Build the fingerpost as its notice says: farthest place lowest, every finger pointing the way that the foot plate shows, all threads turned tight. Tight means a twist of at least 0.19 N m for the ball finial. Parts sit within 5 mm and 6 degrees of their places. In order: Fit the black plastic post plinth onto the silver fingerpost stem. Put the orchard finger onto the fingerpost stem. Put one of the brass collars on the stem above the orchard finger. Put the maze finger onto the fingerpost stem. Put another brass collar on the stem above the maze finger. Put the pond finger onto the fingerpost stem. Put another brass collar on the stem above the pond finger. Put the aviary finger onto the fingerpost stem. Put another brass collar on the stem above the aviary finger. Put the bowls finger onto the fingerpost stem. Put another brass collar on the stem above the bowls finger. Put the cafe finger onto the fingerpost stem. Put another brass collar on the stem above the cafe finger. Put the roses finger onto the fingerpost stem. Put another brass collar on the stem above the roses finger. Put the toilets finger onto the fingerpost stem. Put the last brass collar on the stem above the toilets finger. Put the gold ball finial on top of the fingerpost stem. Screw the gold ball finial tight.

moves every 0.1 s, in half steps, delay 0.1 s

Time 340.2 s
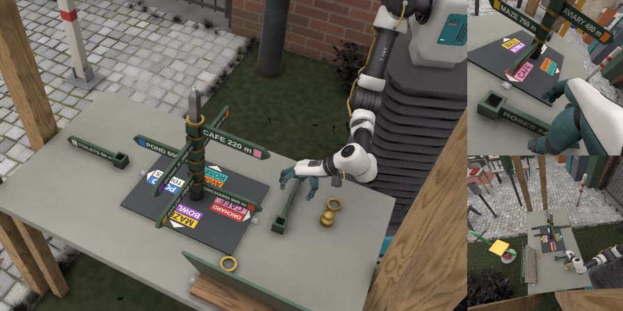C547 R560780471479597491411485542064t515508625i524586626m506589625r490540566l479539560e620742540

R493544496t500510500i500489500m500488500
R495534497t500502500i500495500m500489500
R497522501t500502500i500495500m500495500
R500508500t500499500
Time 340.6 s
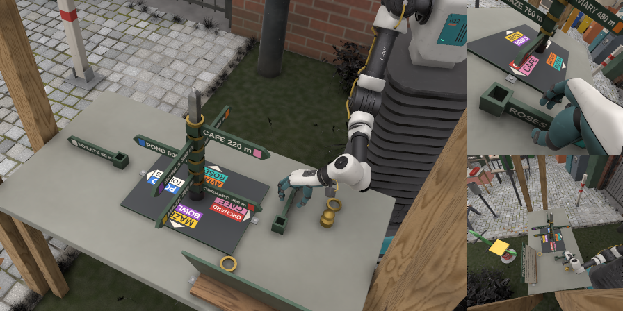C547 R558789470479597490411485542041t515519625i524574626m506574626r490540566l479539560e620741539

Rt500508499i499494499m500497499r500500499l500500499
R502496501t500502499i500498499m500498499r499500500
Rt500508499i500496499m500495499r500500498l500500498
Rt500498500i500502500m500500501r500500501l501500500
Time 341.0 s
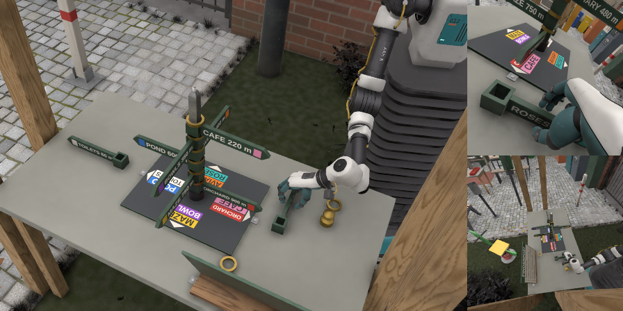C547 R558790470479597490411485542033t515523624i523570625m506572625r490540565l478539559e620741539

Rm500501501
Ri500503501
R500496500m500501500
hold
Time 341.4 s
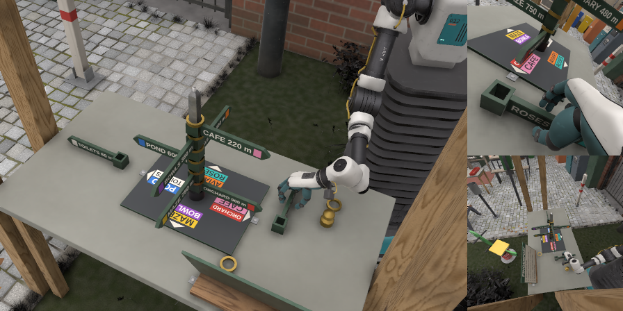C547 R558790470479597490411485542036t515521624i523572626m506572626r490540566l479539559e620741539

hold
hold
Rt501511501i498494501m497493501
Rt502519499i498486497
Rt503523496i499486497m498493501
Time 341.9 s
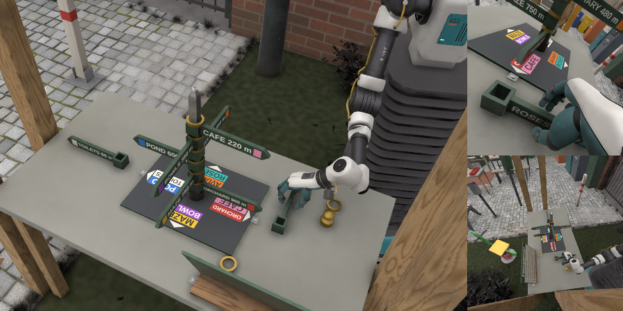C547 R557790470479597490411485542028t516526625i522570626m505569626r490540566l479539559e620741539

Rt504525493i499487496m500492500
Rt504525490i499487495m500491499
Rt504527487m500491498
Rt503528486m501489497
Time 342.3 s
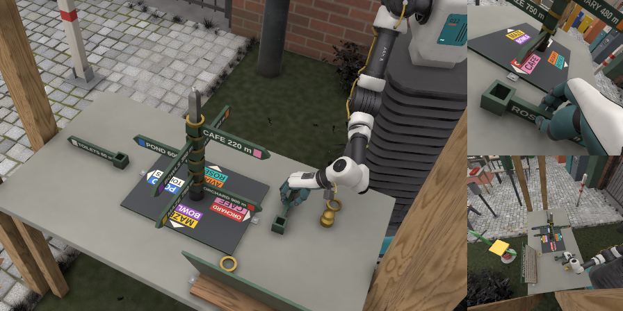C547 R557790469479597490411485542007t518541623i522562624m503563627r490540566l479539559e620741539

hold
Rm501489496
Rt503526486
hold
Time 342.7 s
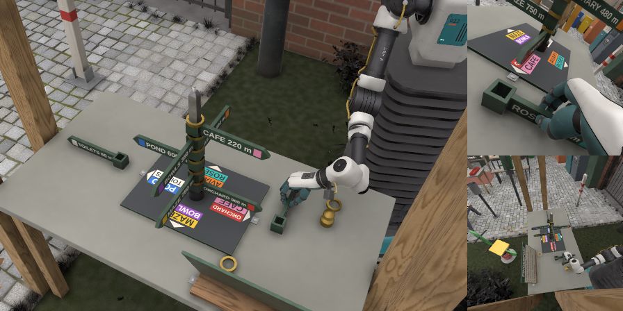C547 R557790469479597490410485542006t518542623i522563625m504563628r490540566l479539559e620741539

hold
R504478504
R510458507
R512434504500498500500
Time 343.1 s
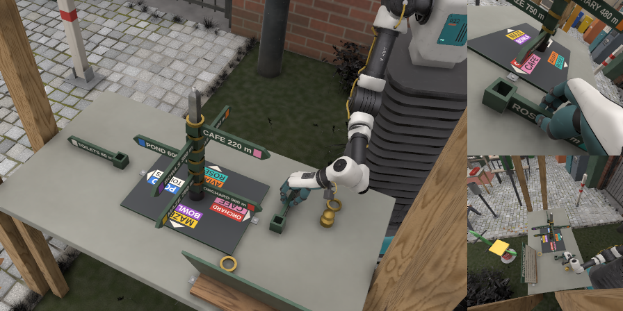C547 R558788470479597491410485542005t519543622i522564625m504562628r490540566l479539559e620742540

R512420499502496501500
R506414492503494499500
R503418486503492499500
R501432485503492499500
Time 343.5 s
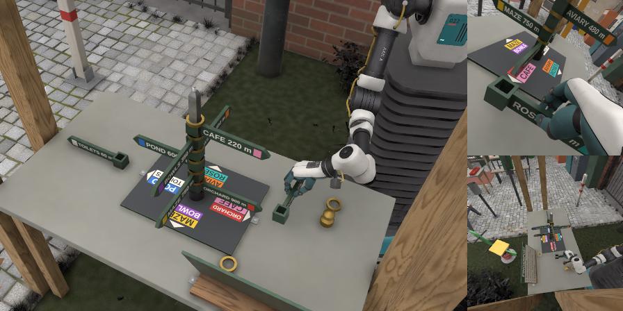C547 R559774469480598491409485539005t519543622i522564625m504562628r490540566l479539559e619741538

R501446489503494499500
R500468496
R503484499500498500500
hold
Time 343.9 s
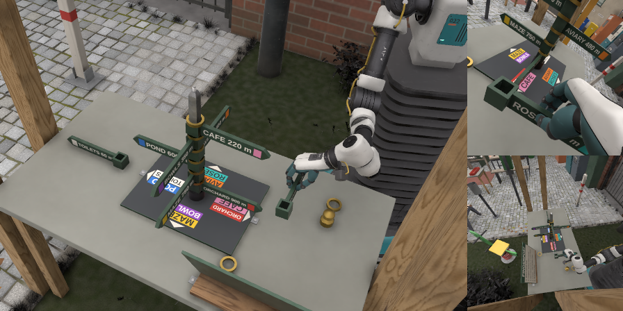C547 R559766467481598492408485535005t519543622i522564625m504562628r490540566l479539559e618739536

hold
R501494503
R501484498
R499464493502498501500
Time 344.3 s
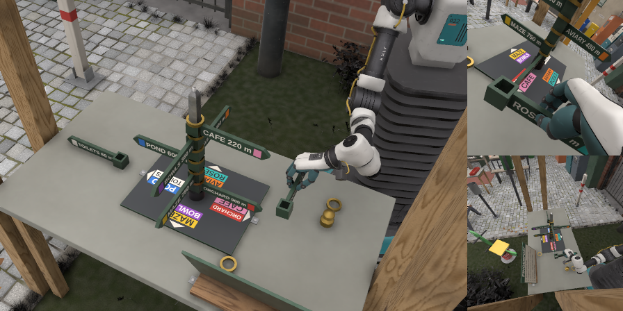C547 R559765467481598492407485535005t519543622i522564625m504562628r490540566l479539559e618739536

R499438484502494501500
R496416476503490499500
R496402471504490500500
R494392468504490500500
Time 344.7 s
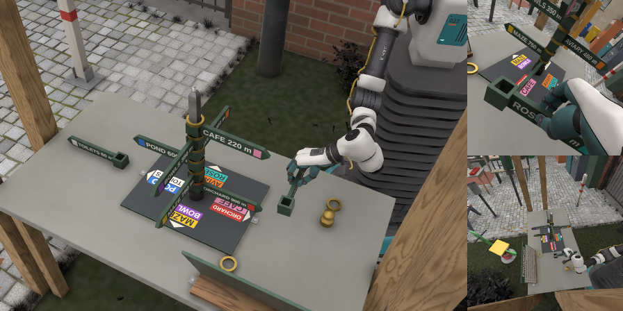C547 R558753463482598493406485530005t519543622i522564625m504562628r490540566l479539559e616734530

R494390468504492502500
R491388469503496504500
R489390468502498505500
R488390470502500505500
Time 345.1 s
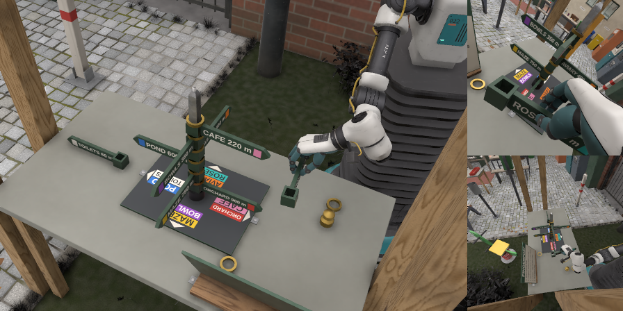C547 R556735457481598494405483526005t519543622i522564625m504562628r490540566l479539559e615726521

R486388470501504507500
R481386475501506507500
R474390480499508506500
R466390488498508508500
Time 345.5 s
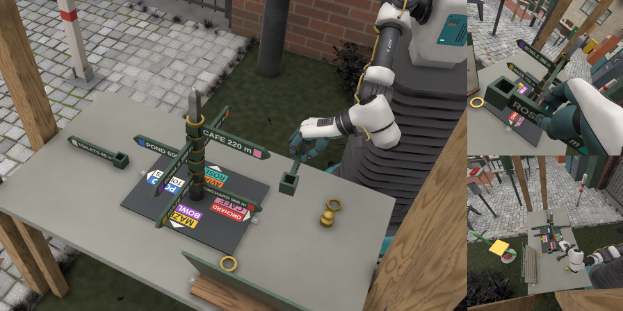C547 R552711450477597497406479528005t519543622i522564625m504562628r490540566l479539559e613707508

R457394501500510509500
R448400514501512507500
R439410528500514504500
R433422540501514503500
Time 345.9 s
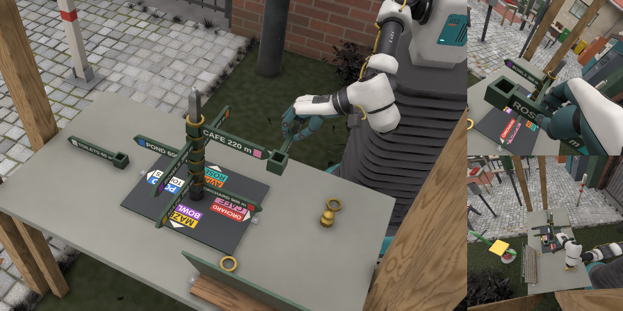C547 R542691450473596499410475535005t519543622i522564625m504562628r490540566l479539559e608691504

R427430553501512503500
R427440562502508501500
R426448568503506499500
R427454571503504499500
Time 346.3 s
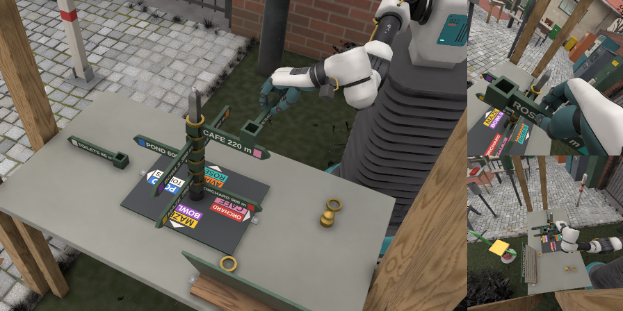C547 R526679461472596502413474541005t519543622i522565625m504562628r490540566l479539559e598682506

R429456574503502499500
R429456579501498498500
R430460581502494496500
R432464582502492496500
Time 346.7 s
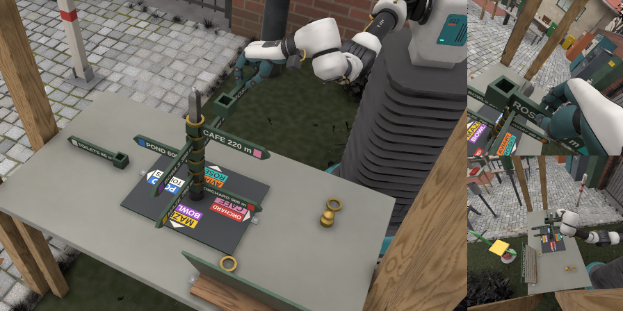C547 R511671476474597504412475541005t519543622i522565625m504562628r490540566l479539559e587679513

R435466581502490496500
R437468581502488496500
R446478572502488496500
R459492560502490496500
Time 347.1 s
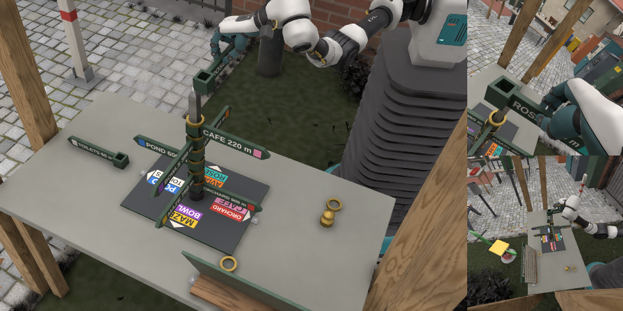C547 R497666492477597504409477534005t519543622i522565625m504562628r490540566l479539559e577676522

R476500539501492498500
hold
hold
R506494501
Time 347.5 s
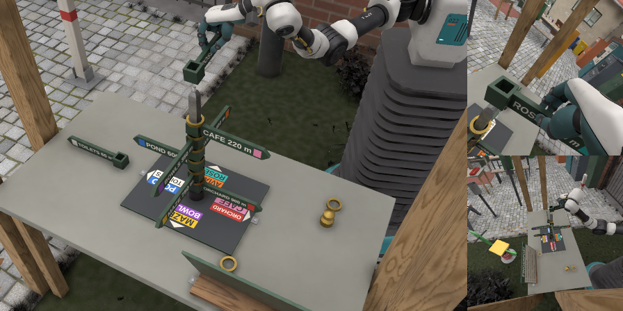C547 R492666499479598503407479530005t519543622i522565625m504562628r490540566l479539559e574678525

hold
hold
hold
R504494506
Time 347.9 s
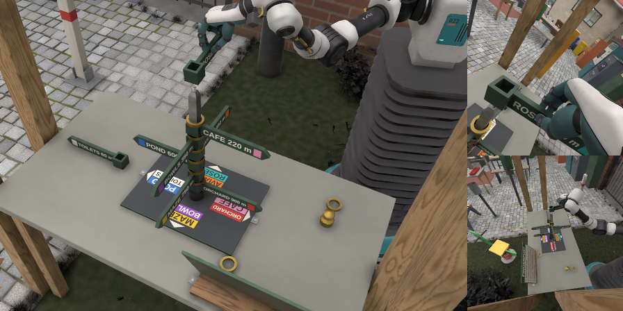C547 R492666498478598503407479530005t519543622i522565625m504562628r490540566l479539559e574678525

hold
R504494504
hold
hold
R506508501503500499500
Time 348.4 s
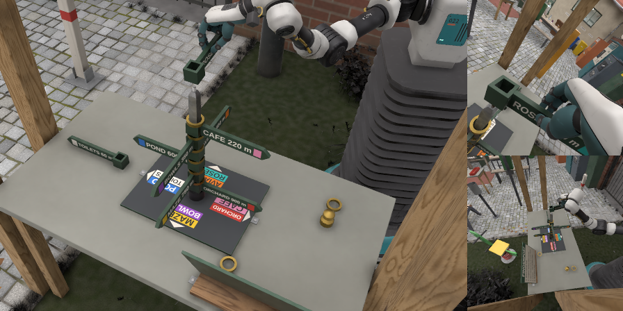C547 R492666499478598503407479530005t519543622i522565625m504562628r490540566l479539559e574678526

R509520500504502500500
R508528497
R504526500
R504526502
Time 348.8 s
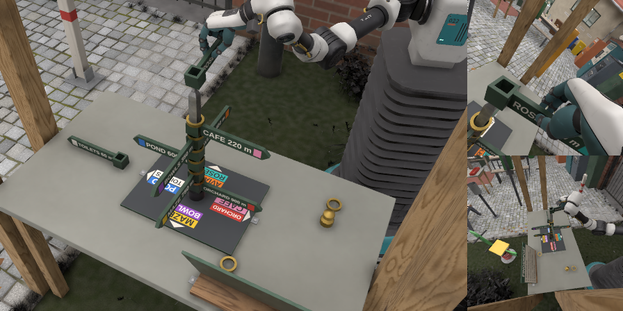C547 R493671498479598505407478530005t519543622i522565625m504562628r490540566l479539559e573683527

R504526504
R505528503
R505526503
R504526502
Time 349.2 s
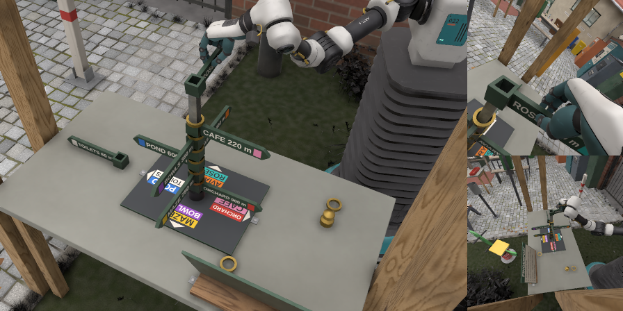C547 R493678498479598505407478530005t520543622i522565625m504562628r490540566l479539559e572688530

R503526504
R504528502503500499500
R504528502
R504528502504500497500
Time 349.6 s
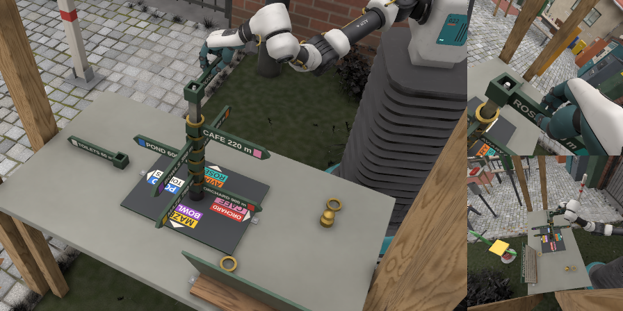C547 R493685498479598506407478530005t520543622i522565625m504562628r490540566l479539559e572693533

R502528501
R503528499
R504530500
R504534500
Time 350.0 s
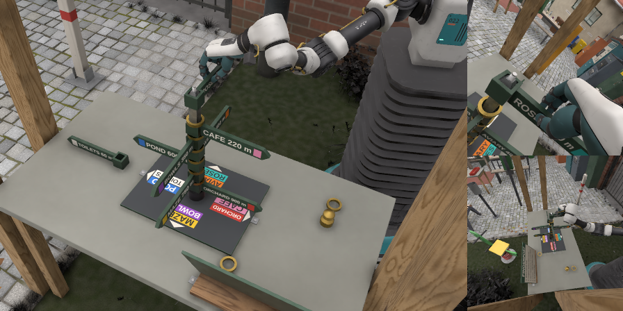C547 R493691498480598507407479530005t520543622i522565625m504562628r490540566l479539559e571697536

R504540502497500501500
R504540502494500504500
R504536502494500504500
R504518502495498502500
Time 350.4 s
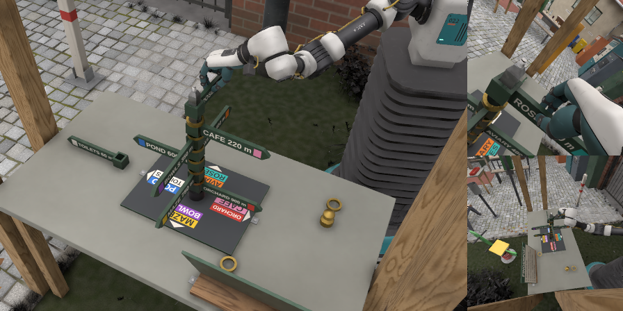C547 R493700498478598505407478531005t520543622i522565625m504562628r490540566l479539559e570703542

hold
R502494501499500502500
hold
hold
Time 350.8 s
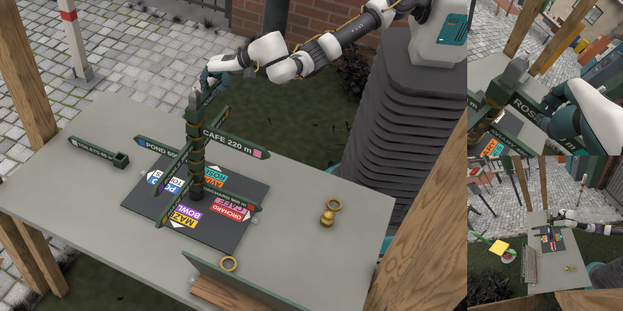C547 R493702498478597503407478531005t520543622i522565625m504562628r490540566l479539559e569703544

hold
Rt500513494i500492497m500495498
Rt499500500i500499500m500499500
R504492500t500498500i500502500m500502500
R504488500t500496500i500504500m500504500
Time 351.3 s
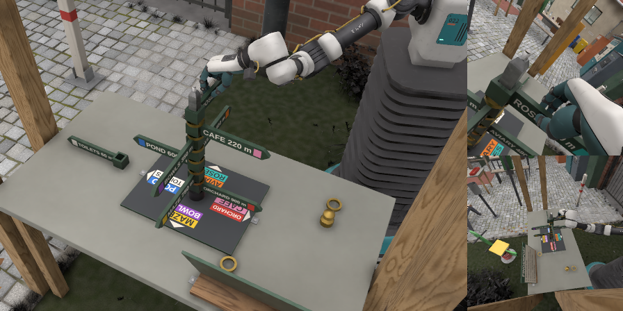C547 R493702498477597503408478531008t519541623i522566625m503562628r490540566l479539559e570703544

R506474501t499486500i500511500m500512498
R506458501t497479501i501517500m501516497
R511436496498500499500i501513500m502511497
R514420489495502497500t497490501i501503500m502503499
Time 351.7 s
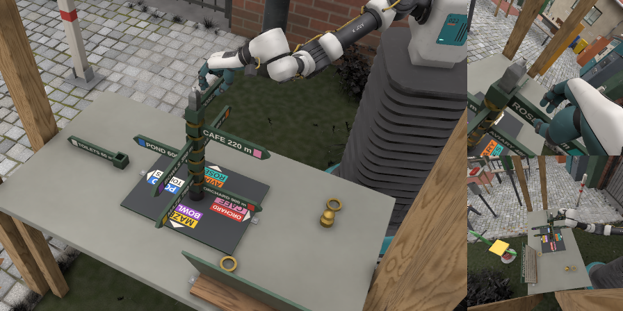C547 R494698498477597503407478531031t518529623i522577625m504573626r490540566l479539559e570701541

R526422466487506494500t498496501i501494500m502498500
R538432445480510490500t499498501i500493500
R548438435477512488500i500495500
R552438436477512488500m500499500
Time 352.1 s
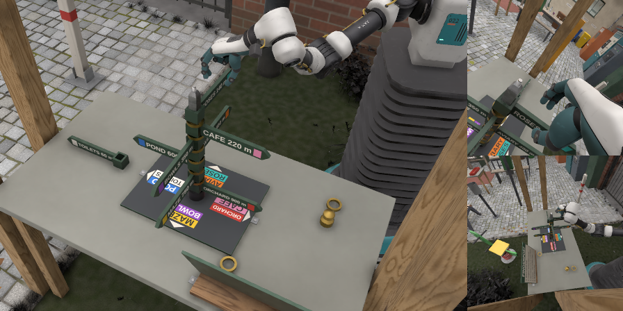C547 R499683489483598494408486537043t515519624i523577625m506576625r490540566l479539559e577688525

R551442438478508491500
R548448444480506495500
R538458454484502496500
R529466465488500496500
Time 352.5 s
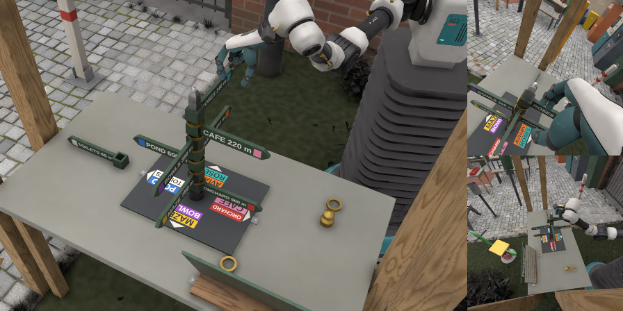C547 R509672476488597480410497543042t515519625i523575625m506575625r490540566l479539559e584677515

R515478483494500499500
hold
R504496502
hold
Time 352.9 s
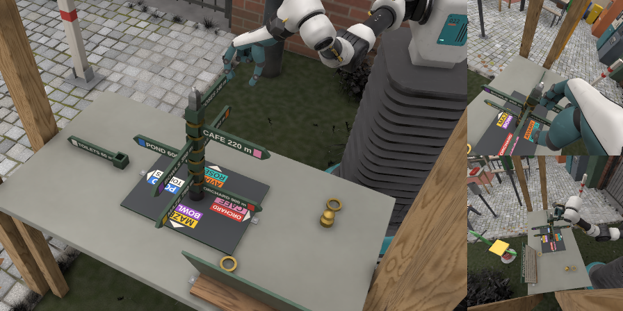C547 R511669472488597477410500544042t515519625i523575625m506575625r490540566l479539559e585674514

hold
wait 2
R504496500
hold
hold
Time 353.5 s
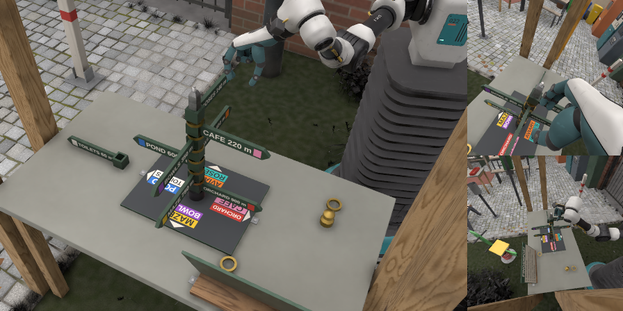C547 R511669472488597477410500543042t515519625i523575625m506575625r490540566l479539559e586674514

hold
Rt499499500i500502501
Rt500492501i499509502m499490495
Rt500482501i496518501m499477480
Rt500475499i493525498m500471461
Rt500477497m501480457
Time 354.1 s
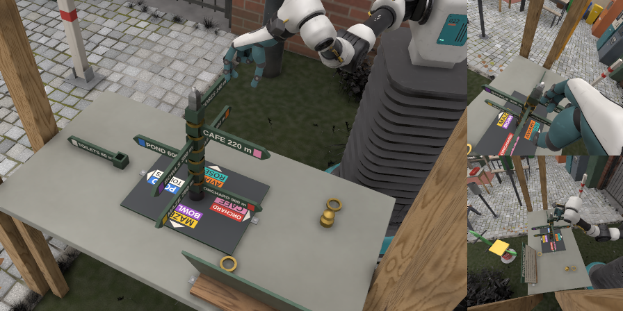C547 R512669472488597477410500543052t515507626i521589627m505557612r490540566l479539559e586674514

Ri496512497m501492472
hold
Ri499502499m500500496
Rt500499500
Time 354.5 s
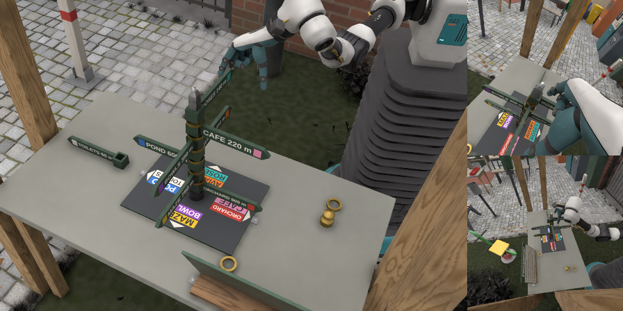C547 R511669472488597477410500543072t515488623i516605624m506544575r490540566l479539559e586674514

hold
B499497504
B498491511
B497484520
B497478528
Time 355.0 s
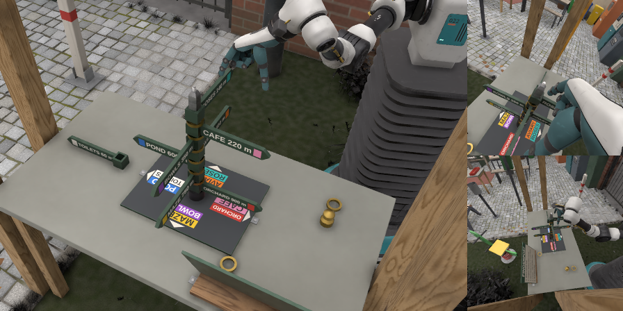C547 R512668469489596476409499541072t515488623i515605623m506544574r490540566l479539559e584674512

B496473535
B495468542
B495463547
B494459552
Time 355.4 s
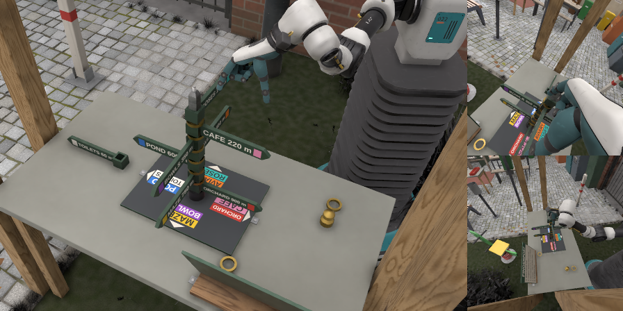C547 R513669453492597475405500531072t515488623i515605623m506544574r490540566l479539559e580674503

B494456556
B494455559
B494453561
B494452561
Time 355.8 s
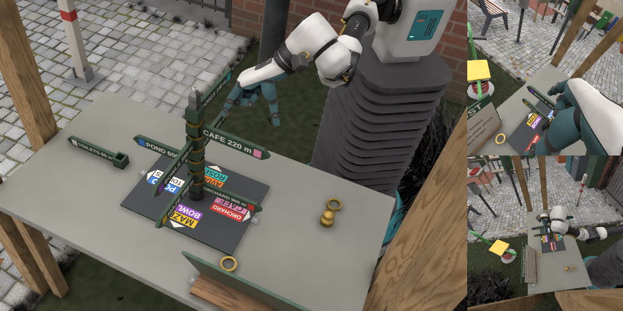C547 R518669430496597474401500514072t515488623i515605623m506544574r490540566l479539559e575674491

B494453561
B494454560
B494457556
B494459552
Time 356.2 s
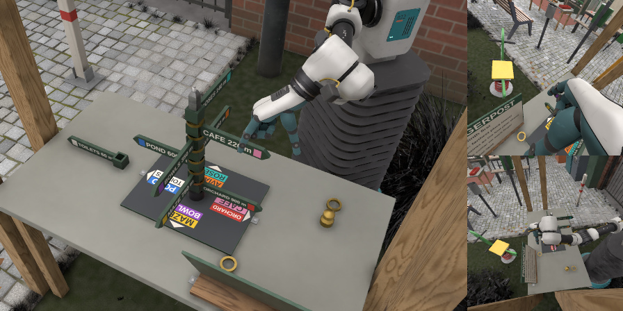C547 R527669407501597474400500496072t515488623i515605623m506544574r490540566l479539559e573674477

B494464547
B495469540
B496474534
B497479527
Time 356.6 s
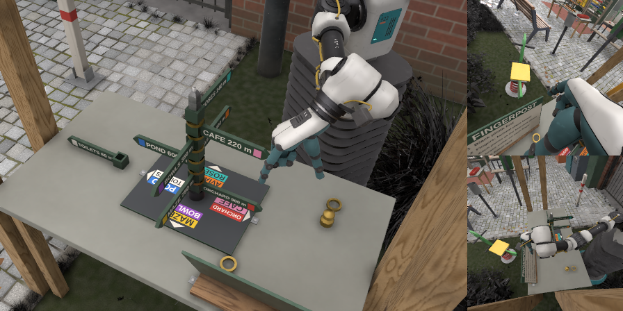C547 R537669391504597474401500483072t515488623i515605623m506544574r490540566l479539559e573674468

B497485520
B498492511
hold
hold
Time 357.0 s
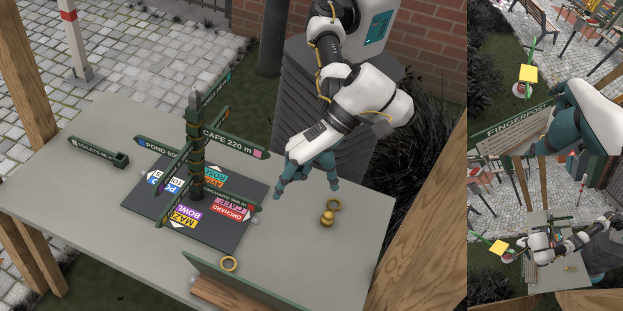C547 R541669385505597475402500478072t515488623i515605623m506544574r490540566l479539559e573674465

hold
hold
hold
hold
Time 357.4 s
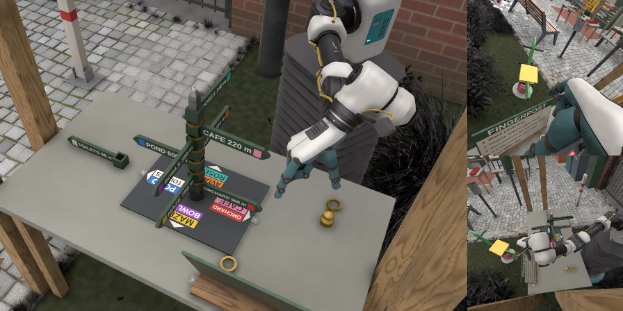C547 R541669386505597474402499478072t515488623i515605623m506544574r490540566l479539559e573674465

hold
hold
hold
hold
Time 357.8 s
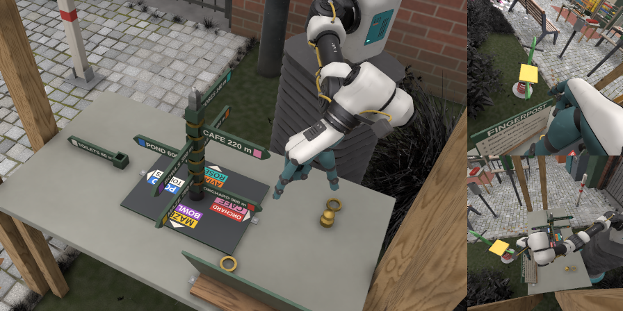C547 R541669386505597474402500478072t515488623i515605623m506544574r490540566l479539559e573674465

hold
hold
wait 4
R498518504498504499500t500505501i500497501
R495542502498510499500t500516501i499482498
